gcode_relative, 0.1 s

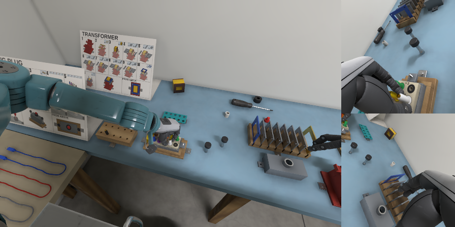R 384 -334 194, 0 -1 -100, 87 50 0, 96, tips 15 -12 123, 21 106 124, 4 106 125. L 429 108 66, 0 0 -100, -77 64 0, 8, tips 15 -30 125, 16 -63 125, 6 -44 70. Base. Head 15 48. Camera 120 21 578, 65 17 -74, 26 -97 0

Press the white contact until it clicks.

T2 G91 G1 X-0.1 Y0.2 Z1.2 A0.0 B0.0 C0.0 S9.1
T2 M100 (index) -0.8 -1.2 -0.2
